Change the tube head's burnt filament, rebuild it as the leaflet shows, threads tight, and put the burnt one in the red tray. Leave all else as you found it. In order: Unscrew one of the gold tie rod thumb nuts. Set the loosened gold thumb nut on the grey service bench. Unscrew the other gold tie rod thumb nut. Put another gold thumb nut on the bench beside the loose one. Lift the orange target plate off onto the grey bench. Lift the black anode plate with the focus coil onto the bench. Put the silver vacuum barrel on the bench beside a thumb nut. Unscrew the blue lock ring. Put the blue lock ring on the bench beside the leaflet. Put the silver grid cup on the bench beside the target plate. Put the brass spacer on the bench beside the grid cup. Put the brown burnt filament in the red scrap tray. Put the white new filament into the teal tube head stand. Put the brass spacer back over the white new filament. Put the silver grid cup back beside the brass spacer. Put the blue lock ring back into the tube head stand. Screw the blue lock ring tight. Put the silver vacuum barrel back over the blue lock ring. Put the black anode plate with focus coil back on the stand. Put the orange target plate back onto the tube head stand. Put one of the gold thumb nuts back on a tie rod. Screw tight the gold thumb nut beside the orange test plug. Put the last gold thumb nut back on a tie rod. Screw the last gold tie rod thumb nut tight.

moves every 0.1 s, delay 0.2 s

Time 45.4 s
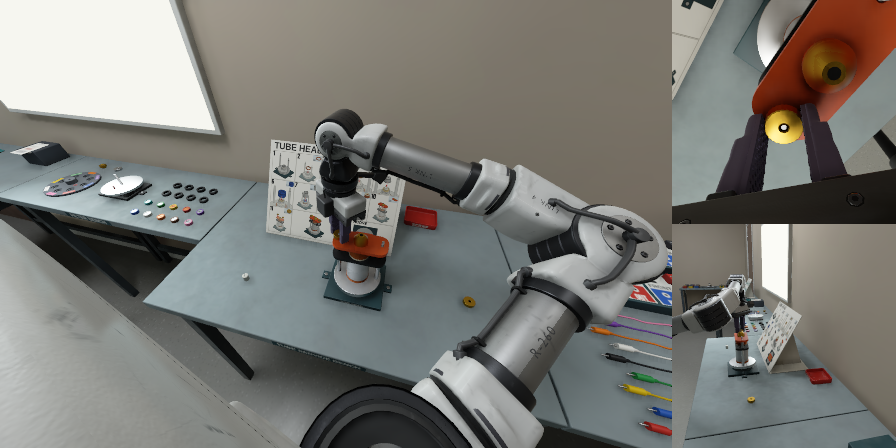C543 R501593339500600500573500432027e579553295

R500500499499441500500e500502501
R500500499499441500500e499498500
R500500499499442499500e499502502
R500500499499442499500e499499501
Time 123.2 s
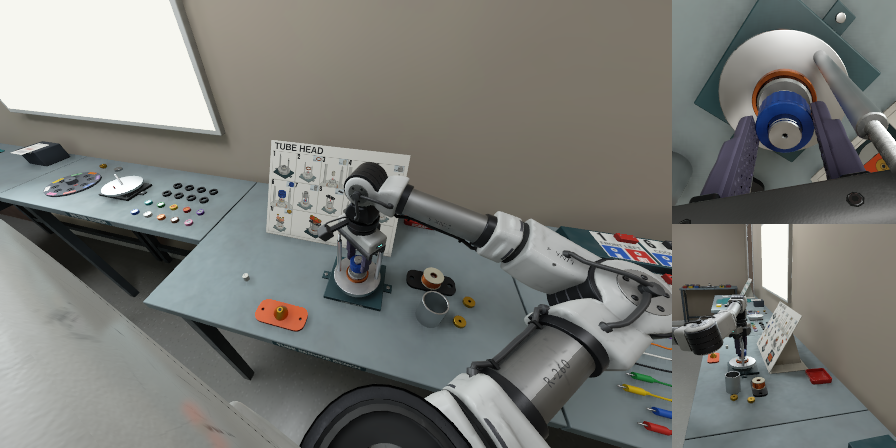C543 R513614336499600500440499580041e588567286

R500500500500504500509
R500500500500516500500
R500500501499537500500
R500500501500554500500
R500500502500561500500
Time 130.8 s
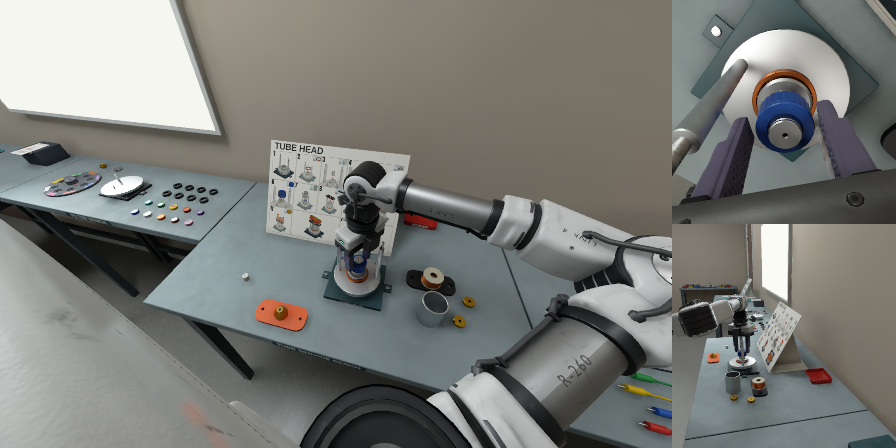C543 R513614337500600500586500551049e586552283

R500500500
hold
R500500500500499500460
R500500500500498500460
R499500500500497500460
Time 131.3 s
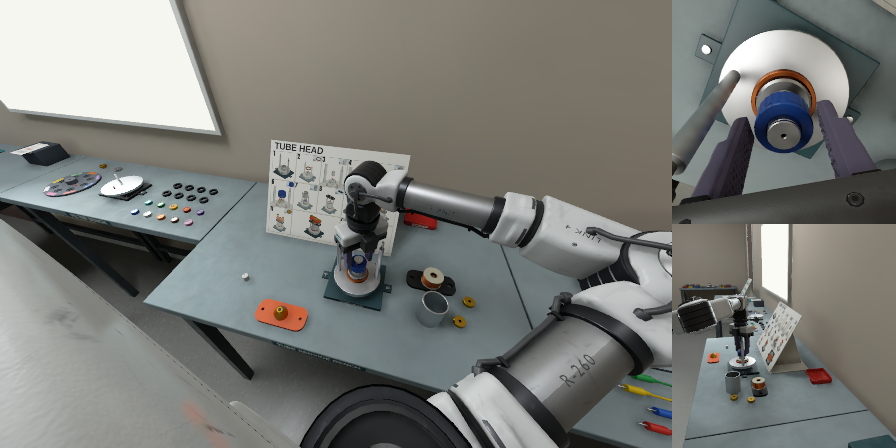C543 R513614337500600500589500546049e586552283

R499500500500495500460
R500500500500482500490
R499500499500462500490
R499500499500446500490
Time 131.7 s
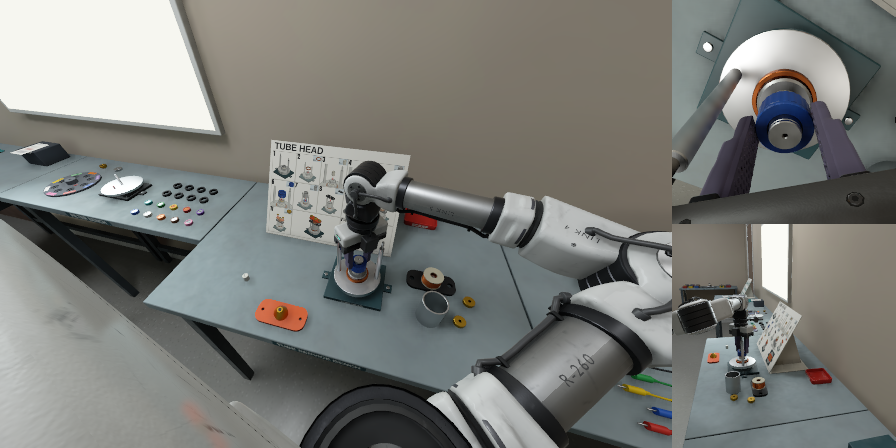C543 R513614337500600500587500549041e586552283

R499499499500440500500
R499499499500440500500
R500499498500440500500
R500499498500439500500
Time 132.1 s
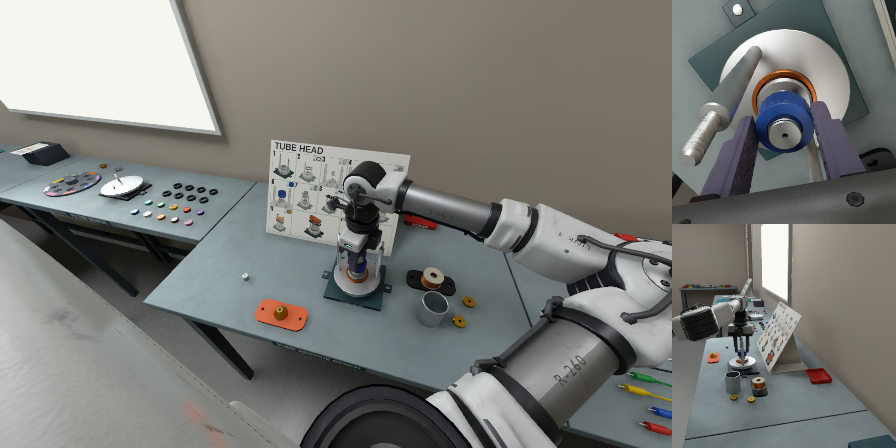C543 R512614336500600500541500591041e587558284

R500499498499439500500
R500499499499452500500
R500499499500474500500
hold
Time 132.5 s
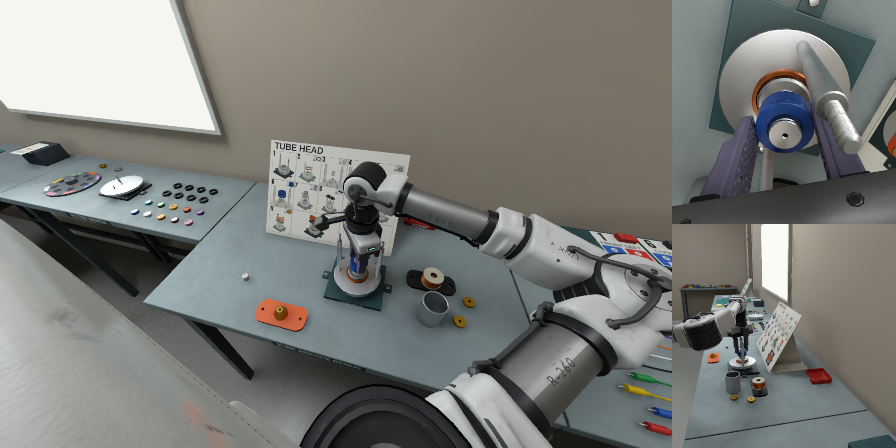C543 R512614336500600500451500587041e588566286

hold
hold
hold
R500499500500502500510
R500499500500507500508
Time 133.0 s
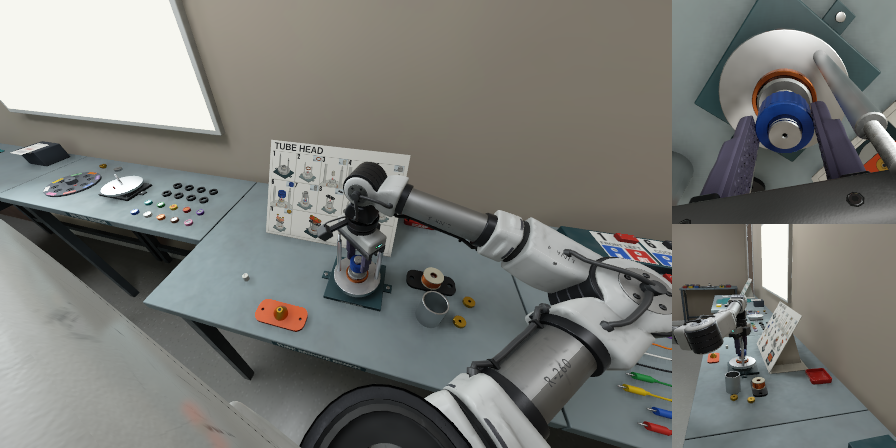C543 R512614336500600500440500580041e588567286

R500499500500527500500
R500499501500547500500
R500499501500559500500e498486498
R500500502500562500500
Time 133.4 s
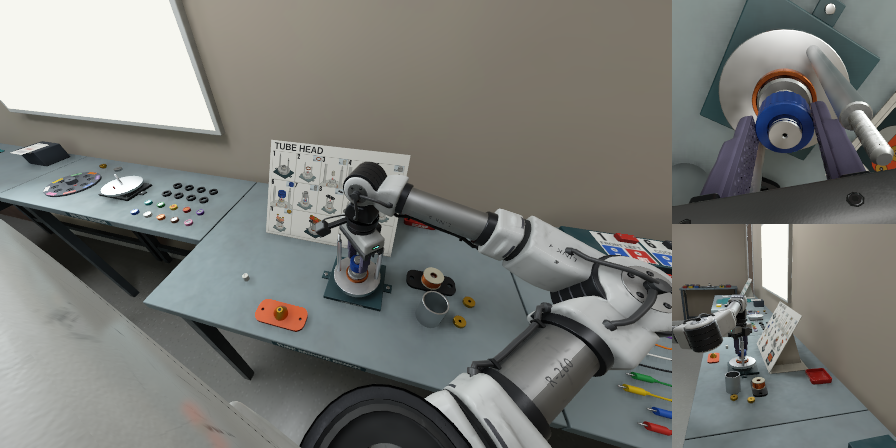C543 R512614336500600500470500595051e588564286

R500500502500562500500
R500500501500562500500
R501500501501562500500
R501500501501558500500
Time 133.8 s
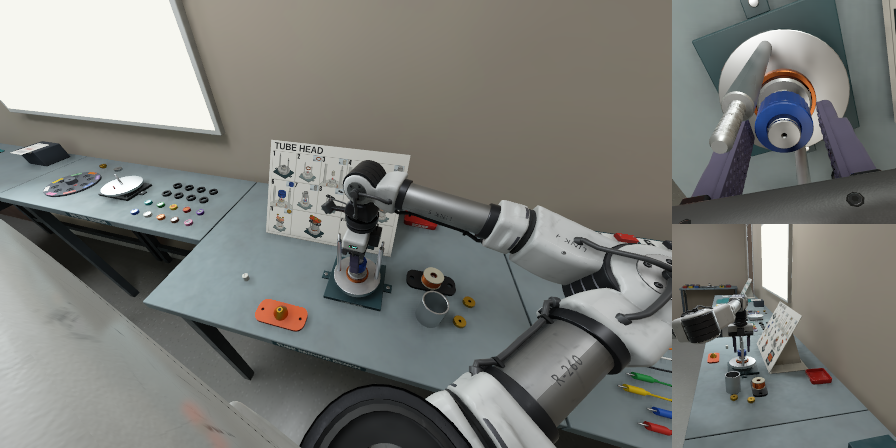C543 R512614336500600500552500586049e587557284

R501500501500538500500
R500500500500516500500
hold
hold
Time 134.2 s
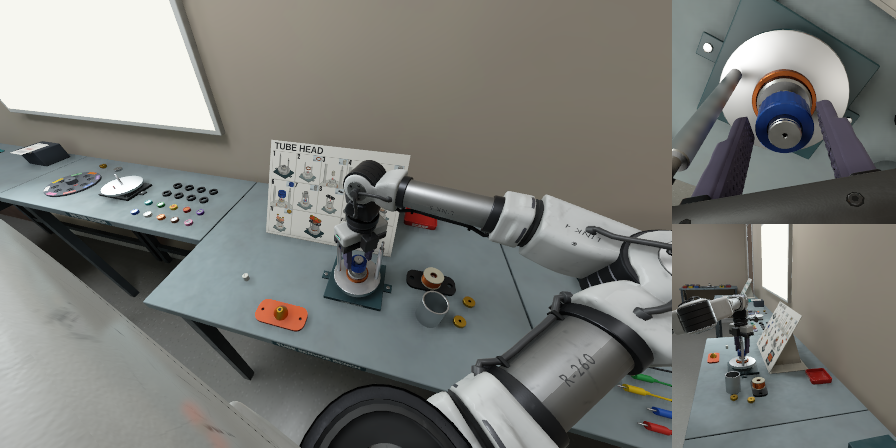C543 R513614337500600500589500546049e586551283

hold
R500500500500499500460
R501500500500498500460
R500500500500496500460
R500500500500490500500
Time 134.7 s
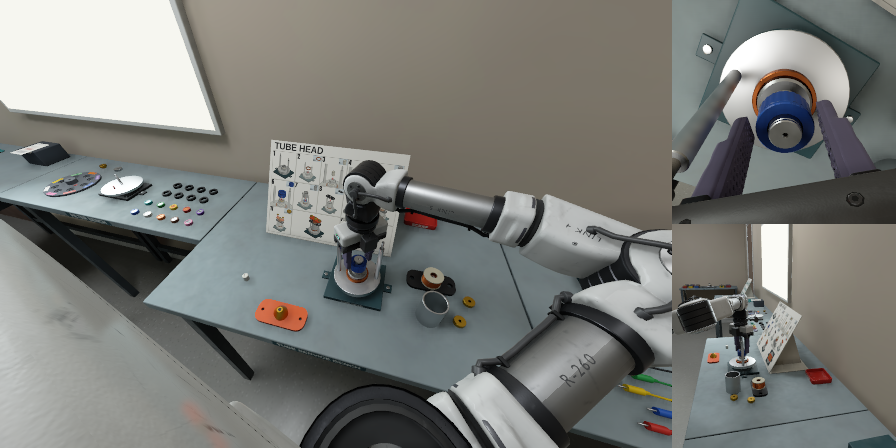C543 R513614337500600500588500547049e586552283

R500500500500472500490
R499500499500453500490
R499500499500442500490
R499500499499440500500
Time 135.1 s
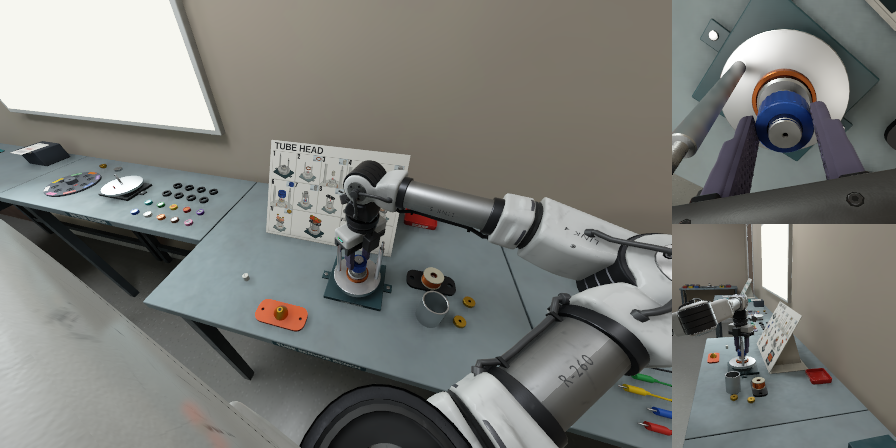C543 R513614336500600500567500574040e587555284

R500500499499439500500
R500500498499439500500
R500500498499439500500
R500500498499443500500e501520505
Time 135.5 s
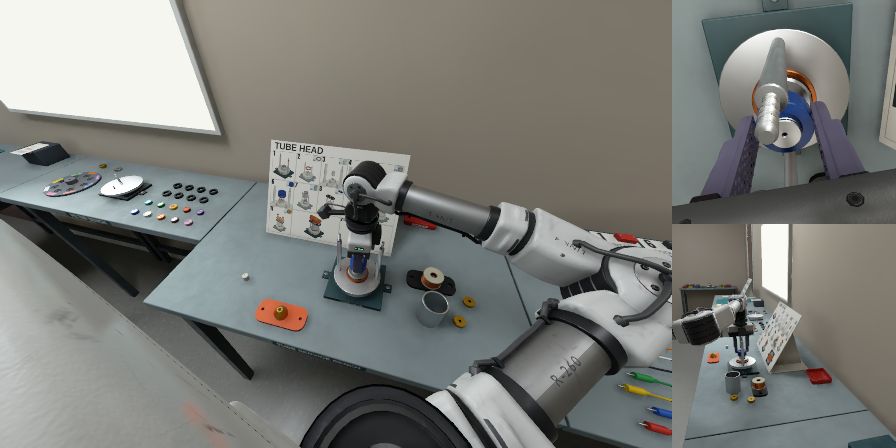C543 R512614336500600500500500600040e588560285

R500500499499463500500
R500500499499484500500
hold
hold
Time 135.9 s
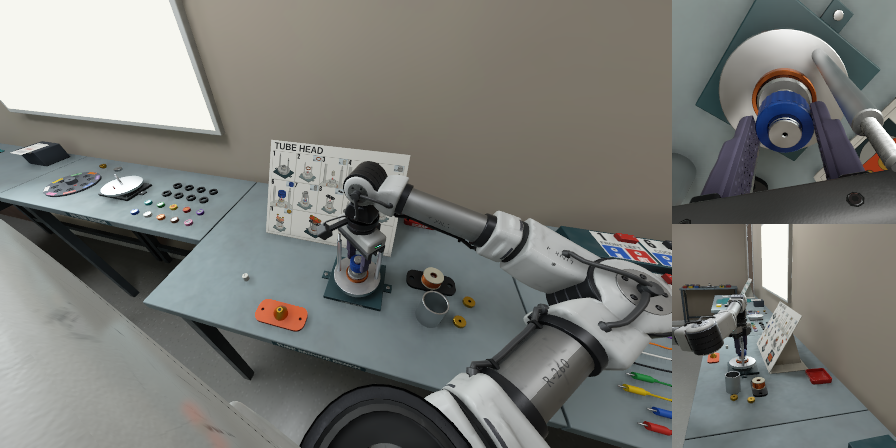C543 R512614336500600501440499580040e588568286

R500500500499502500510
R500500500499508500509
R500500500499527500500
R500500501500547500500
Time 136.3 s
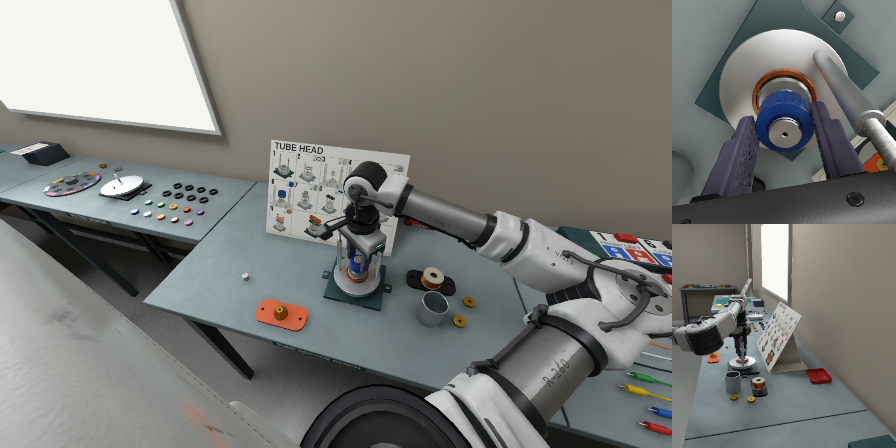C543 R512614336500600500441499581040e588568286

R500500502500559500500
R500500501500562500500
R500500501500562500500
R501500501500562500500
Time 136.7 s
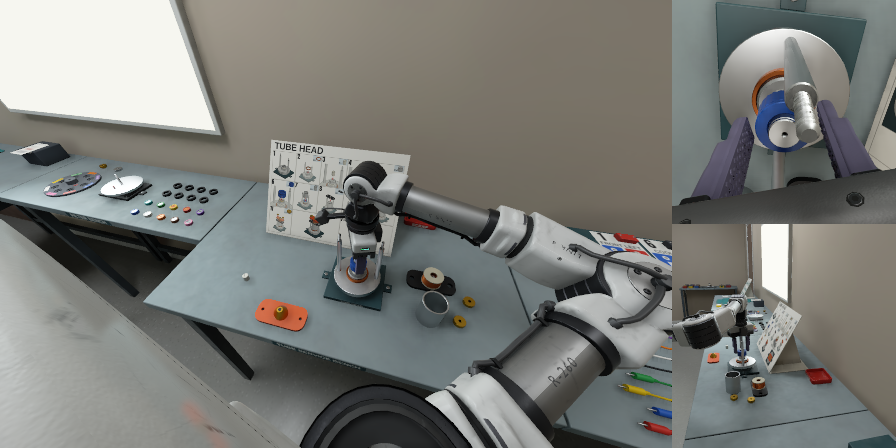C543 R512614336500600500512500599049e588561285

R501500502500562500500
R501500501500558500500
R501500501501538500500
R501500500501516500500
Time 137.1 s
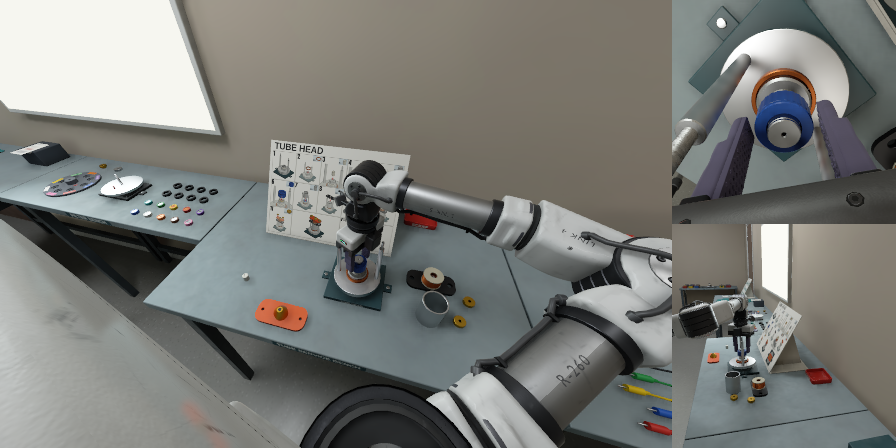C543 R513614337500600500582500558049e586553283

R500500500500503500500
hold
hold
R500499500500498500460
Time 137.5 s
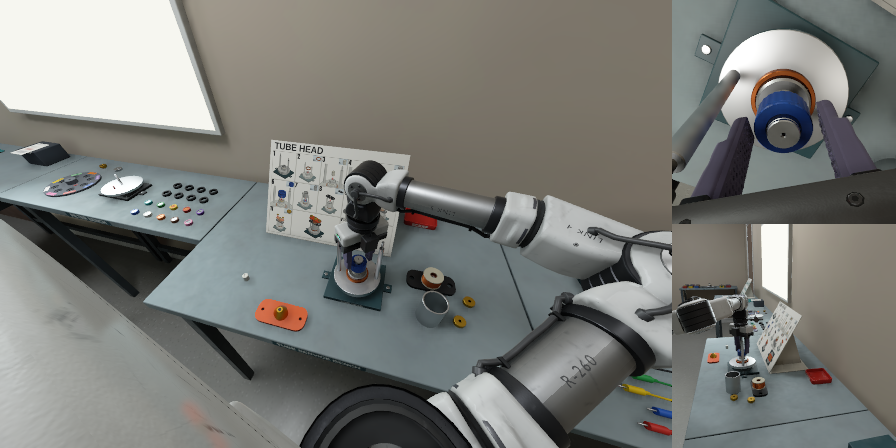C543 R513614337500600500589500545049e586552283

R500499500500497500460
R500500500500496500460
R500500500500491500500
R499500499500472500460
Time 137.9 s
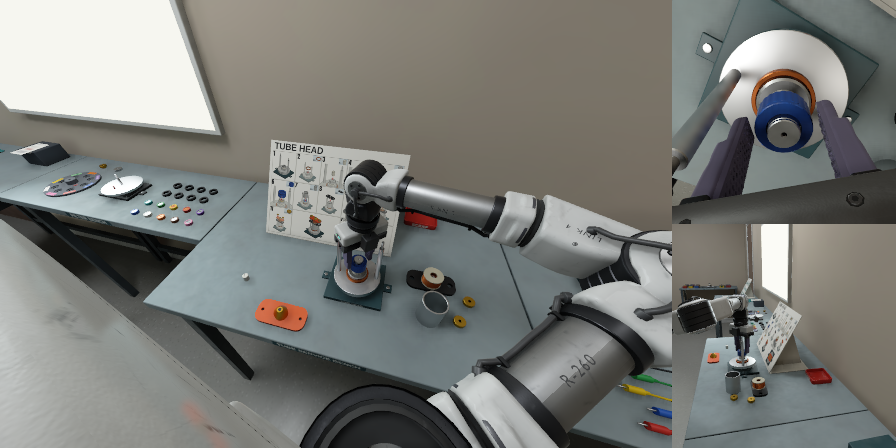C543 R513614337500600500588500548045e586552283

R500499499500453500490
R499499499500442500490
R500498499500440500490
R500498499500439500500
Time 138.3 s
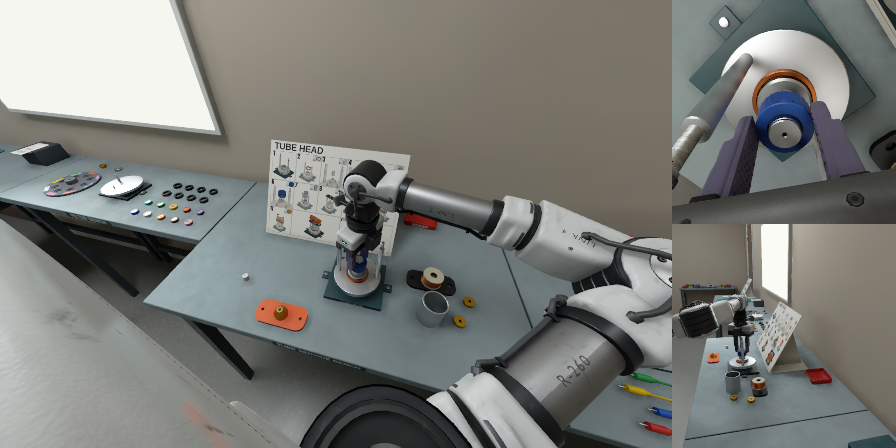C543 R512614336500600500550500586041e587557284

R500498499500439500500e502520505
R501497499500439500500
R501497499500443500500
R501497499500463499500
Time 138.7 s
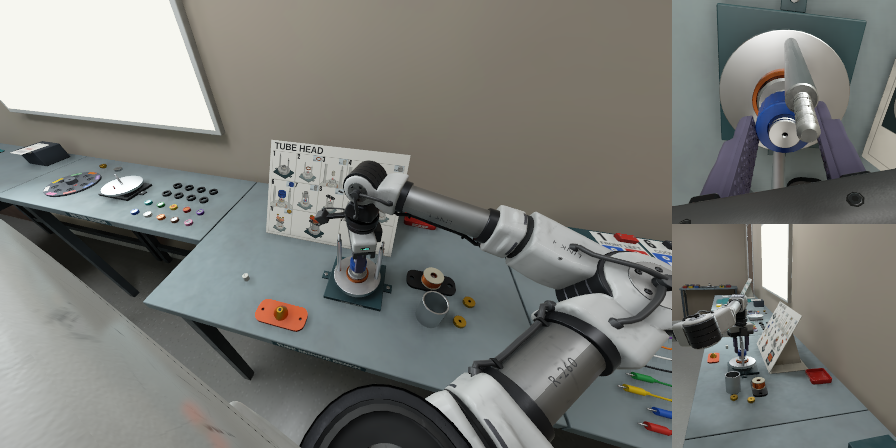C543 R512614336499600500469500595041e588565286

R501497500500484499500
hold
hold
R500500500500500500500
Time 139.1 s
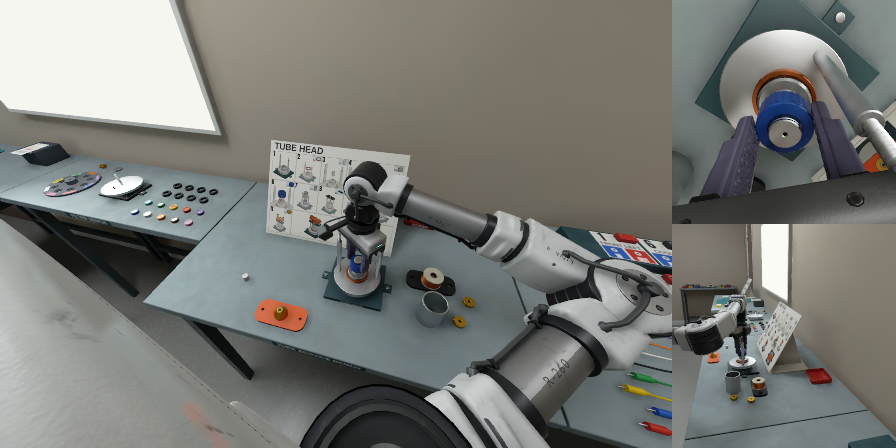C543 R512614335500600500440500580041e588567286

hold
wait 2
R500498500500502500510
R500497500500507500508
R500497500500521500500
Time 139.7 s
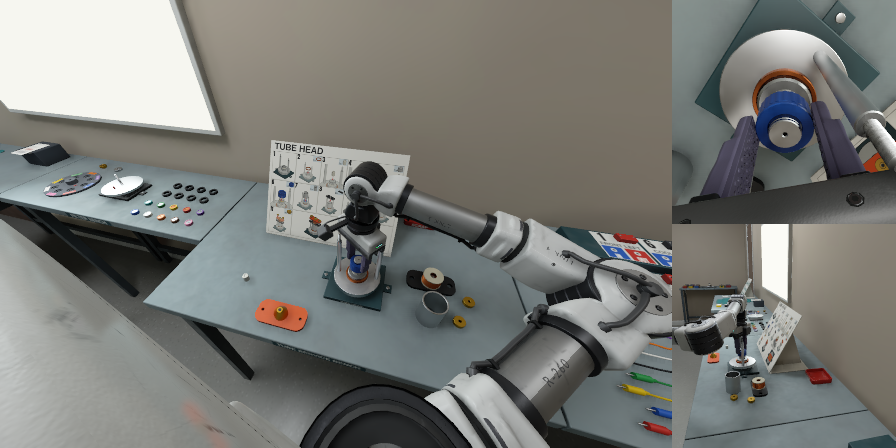C543 R512614336500600500440500580041e588568286

R500498501500534500500
R500500501500542500500
R500502501500543500500
R500502501500543500500
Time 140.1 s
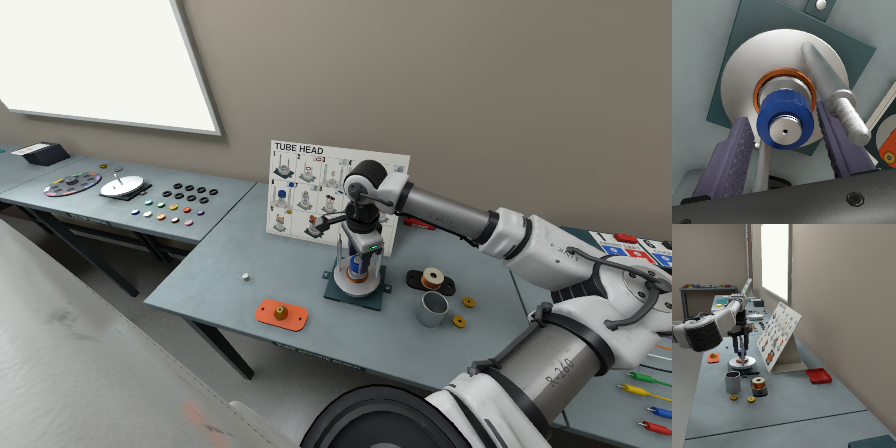C543 R512613336500600500476500597049e588564286

R500501501500540500500
R500501501500527500500
hold
hold
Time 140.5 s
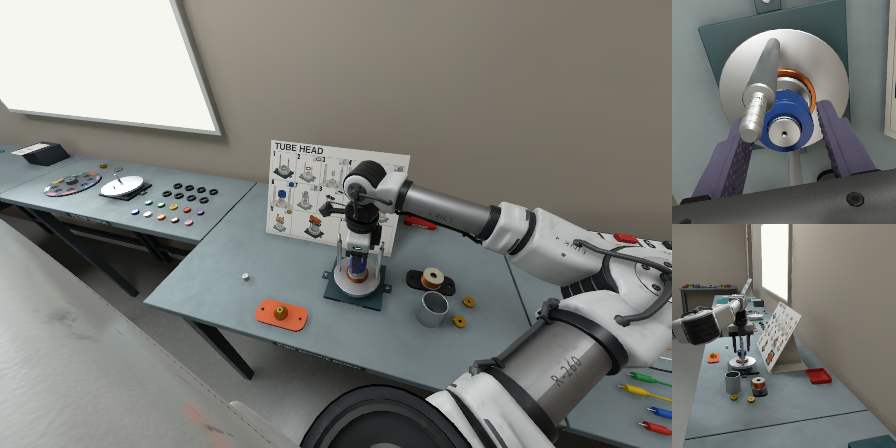C543 R512614336500600500527500596049e587559285

hold
R500499499500499500460
R500499499500498500460
R500500500500496500460
R500500500500490500500
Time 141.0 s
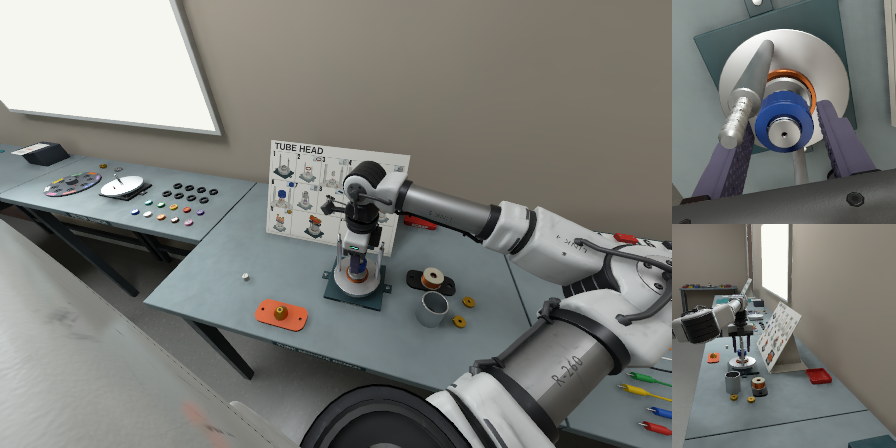C543 R512614336500600500528500596049e588559285

R499499499500471500460
R499499499500451500490
R500498499499440500490
R500498498499442500490
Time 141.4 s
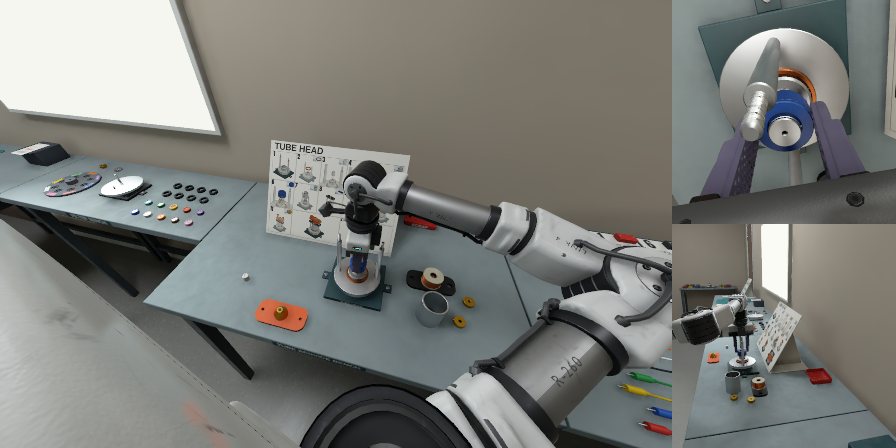C543 R512613336500600500502500600041e588562285

R500499499500461500500
hold
R500500500500497500500
hold
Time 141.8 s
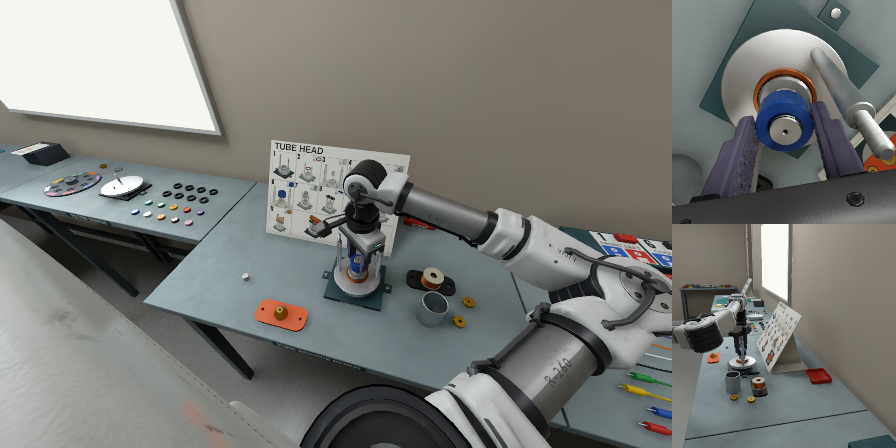C543 R512613335500600500440500580041e588566286

hold
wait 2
R500489500
R500478500
R500467501500503500500e496471496
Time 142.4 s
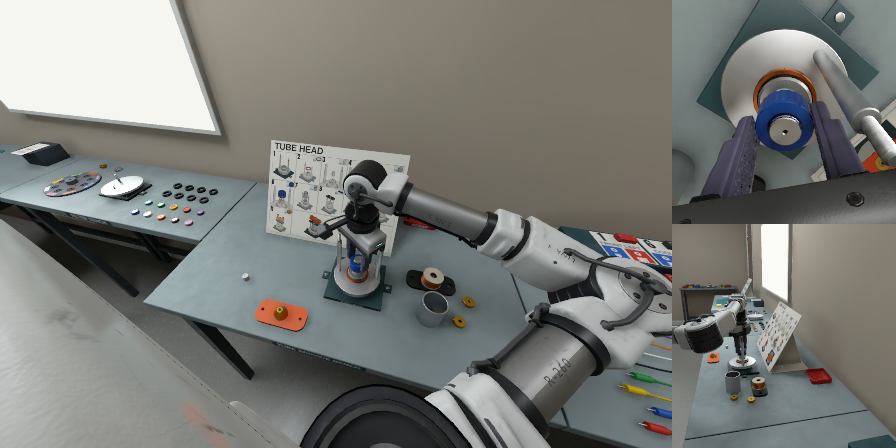C543 R512612335500600500440500580041e588566286

R500465505500507500500e493464496
R500466516500512500500e489468503
R497472527500516500500e484477514
R490488538500519500500
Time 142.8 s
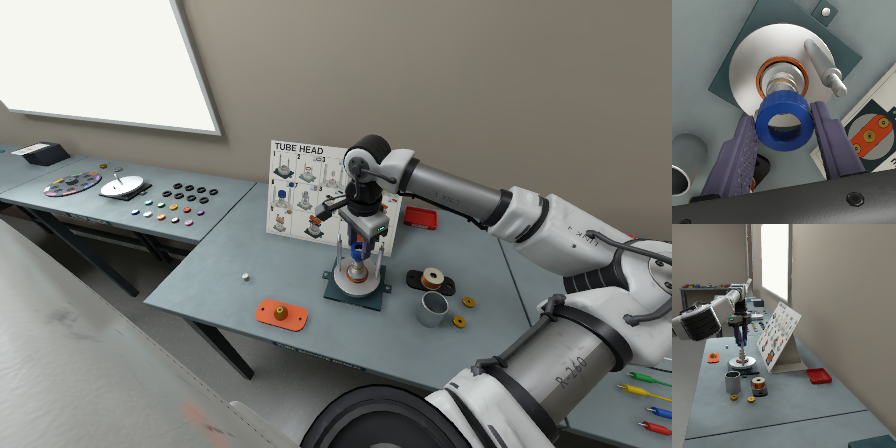C543 R512599338500600500447500585041e586554286

R481505541500520500500
R472523536500522500500e475506537
R465535527501523500500e475513537
R461544516501524500500e478515532
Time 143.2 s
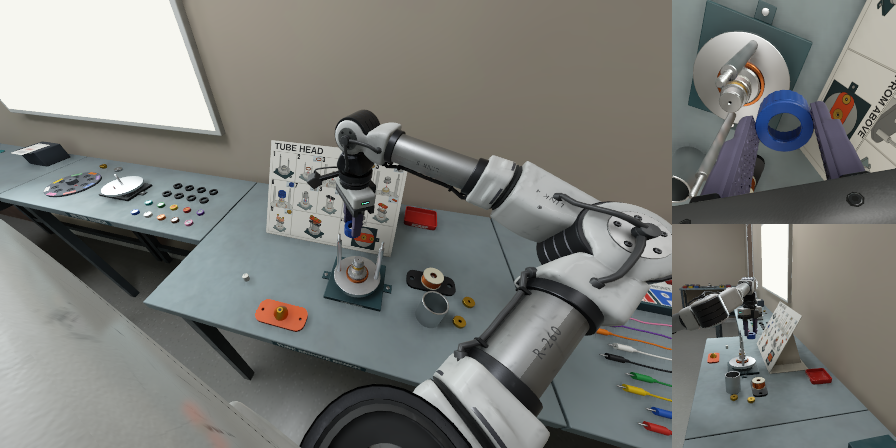C543 R505598353500600499472501596041e576551297

R462547507501524500500e480514527
R466550500501524500500
R472550496501522500500
R482544495500517500500
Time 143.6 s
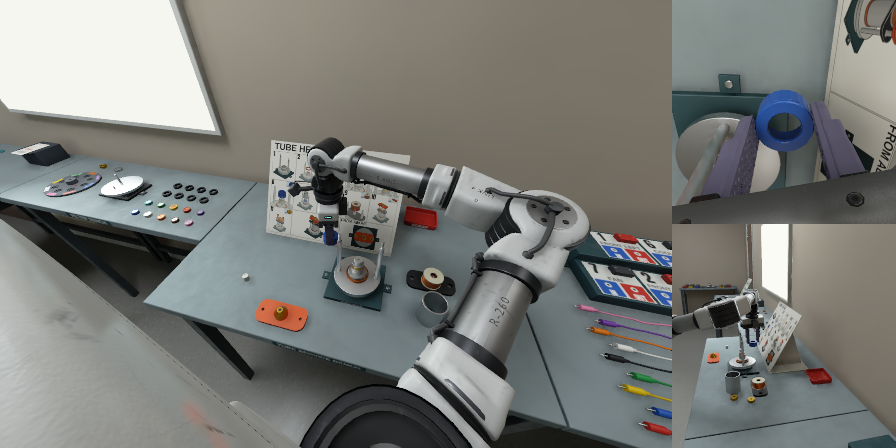C543 R491617357500600500506500600041e568557308

R491533497500511501500
R497521499
R499513499
hold
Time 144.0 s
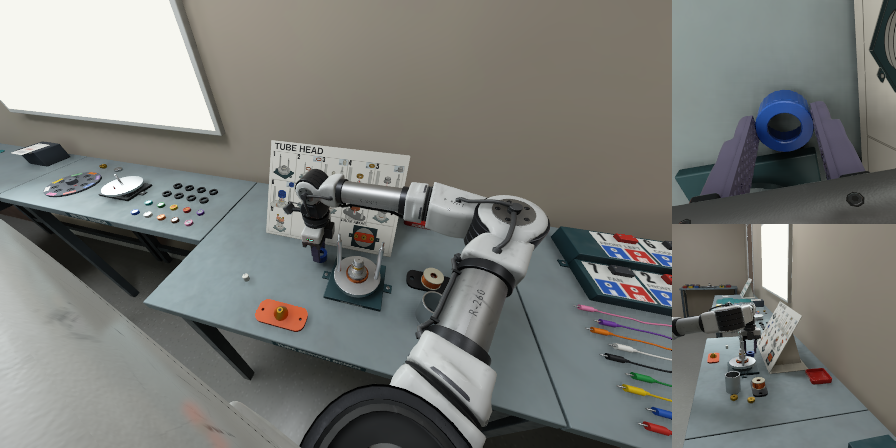C543 R486631355500600500523500597041e565562312

R500502500
hold
hold
R500500500
hold
hold
hold
R500500500500500500510
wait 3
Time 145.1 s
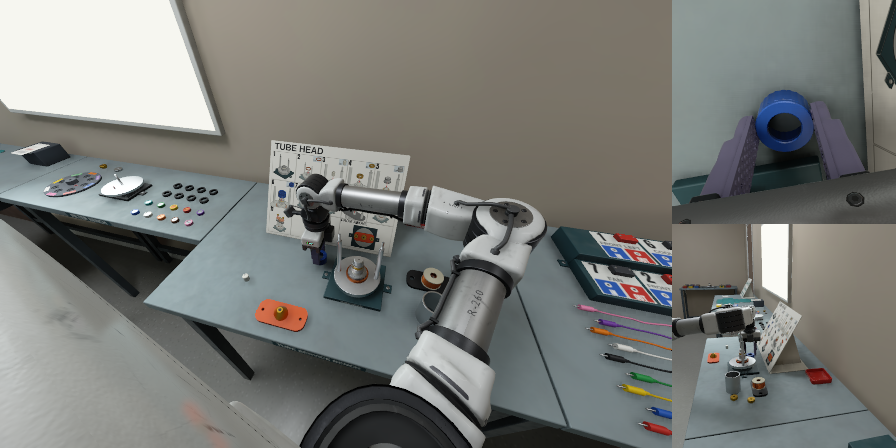C543 R486632355500600500523500597041e565563312

hold
hold
R500497500
R500488500
R501477498
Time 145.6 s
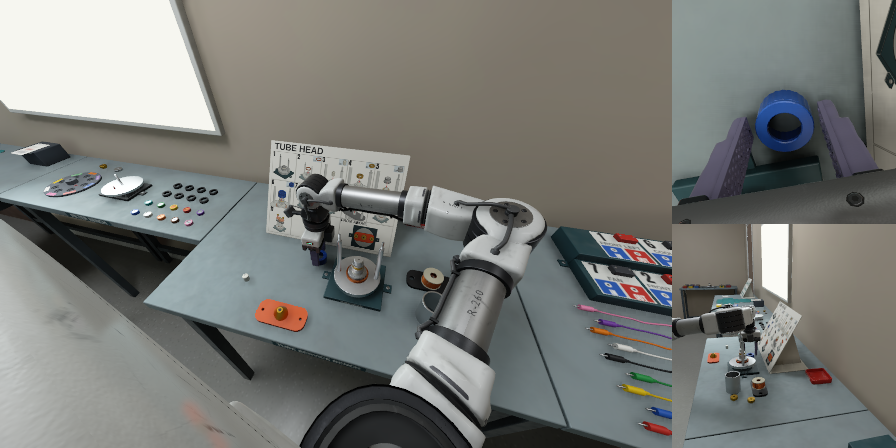C543 R486632355500600500523500597051e565563312

R503466494
R507460487
R515460477
R524467469
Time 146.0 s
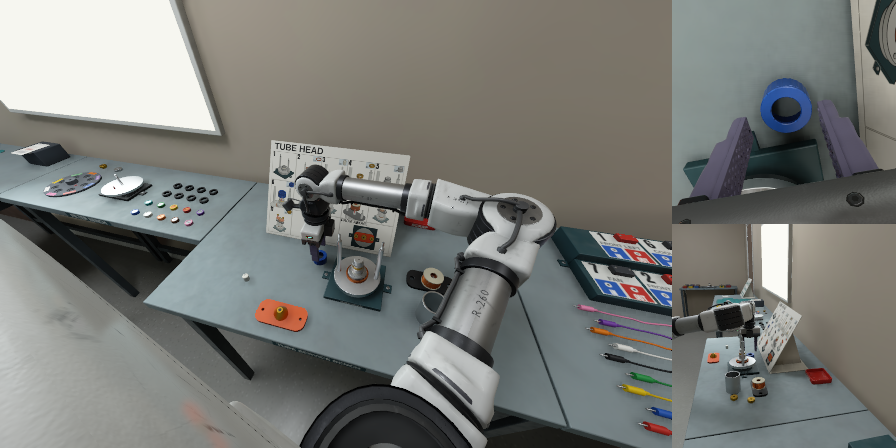C543 R486622354500600500523500597051e567556309

R534476466
R540486468
R545494474
R542501482
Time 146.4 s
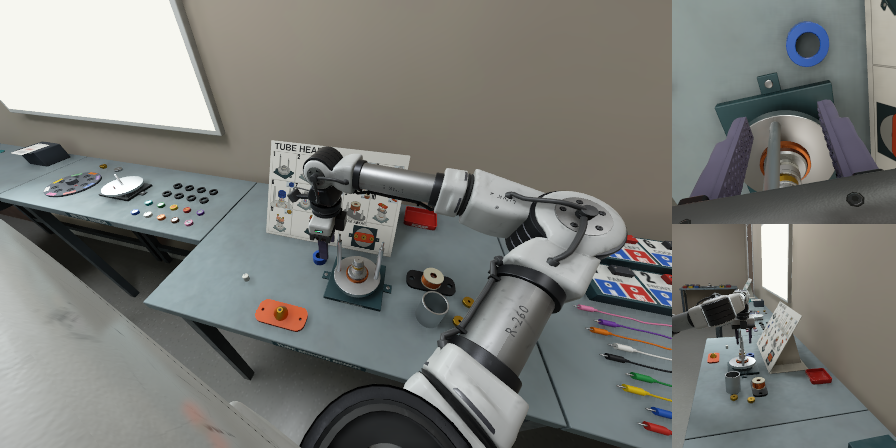C543 R497610342499600500522500597051e578551295

R531508491
R518511496
R508511499
R503508500
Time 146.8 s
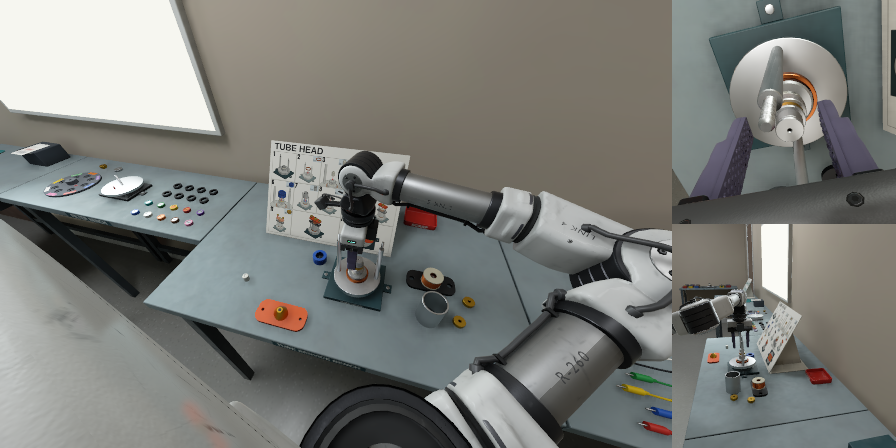C543 R512611336499600500523500597051e587554283

hold
hold
hold
R499500500500500500465
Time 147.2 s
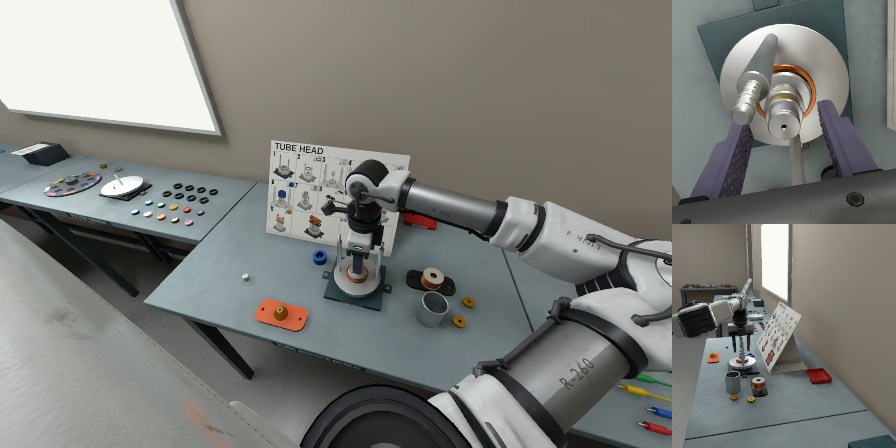C543 R513613336500600500523500597051e587555283

hold
R500500500
hold
hold
hold
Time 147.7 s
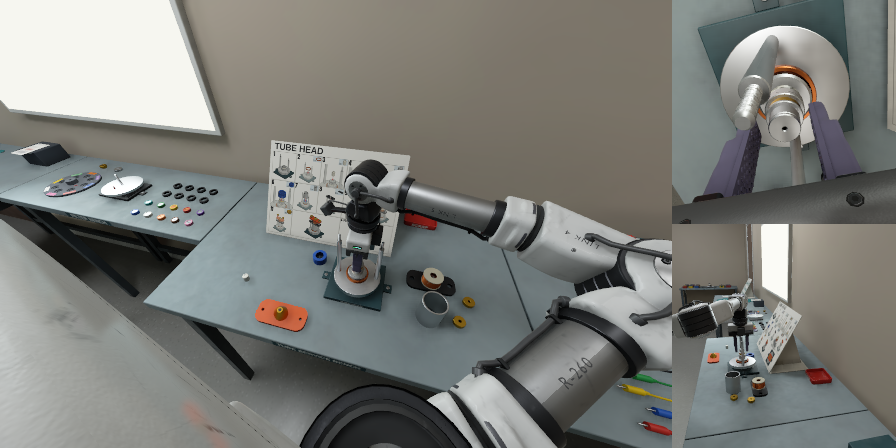C543 R513613336500600500522500597024e587555283

R500496500
R500486500500500500493
R497475497500500500504
R491467491
